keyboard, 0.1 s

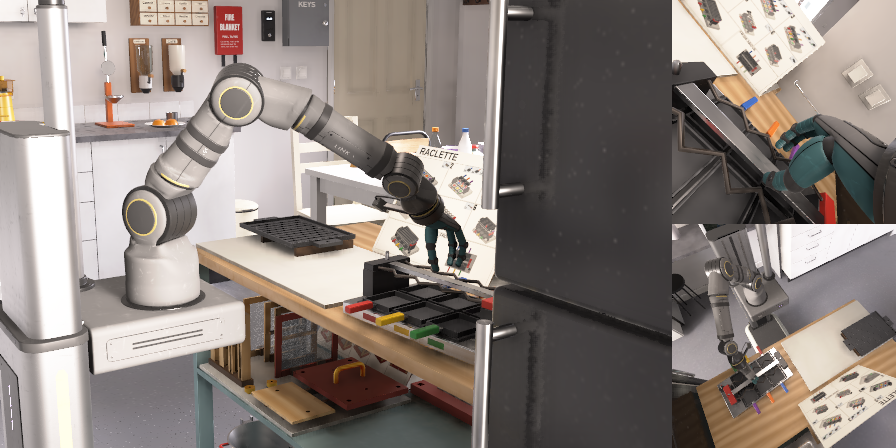R 205 421 1543, 7 100 3, 77 -8 63, 37, tips 12 15 105, 20 60 105, 6 68 107. Base. Camera 1409, 0 22 98, 100 0 0

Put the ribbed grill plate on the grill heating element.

> r3 x6 middle 0 -1 0
